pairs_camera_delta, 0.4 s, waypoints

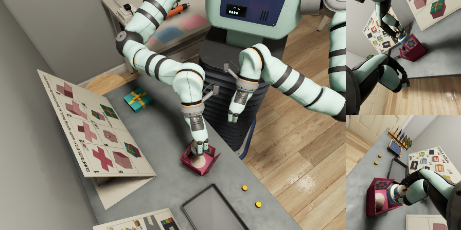R 79 88 650, 5 57 82, 17 81 -57, 24, tips 13 21 104, 18 57 105, 3 57 105. L 196 11 724, 6 56 83, 38 -78 50, 0, tips 14 -34 91, 16 -43 92, 6 -37 58. Base. Camera 731, -6 -55 -83

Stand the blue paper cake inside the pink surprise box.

R: position x=+6 y=+33 z=+51 rotation rx=-0.5 ry=-0.3 rz=+0.3 grip=-15 thumb thumb_x=+1 thumb_y=+10 thumb_z=-2 index index_x=-1 index_y=-6 index_z=-2 middle middle_x=+0 middle_y=-4 middle_z=-1 | L: rotation rx=+0.0 ry=+0.1 rz=+0.0 thumb thumb_x=+0 thumb_y=-3 thumb_z=-1 index index_x=+1 index_y=+3 index_z=-2 middle middle_x=+0 middle_y=+0 middle_z=-1 | base forward=+0 left=+0 turn_left=+0.0
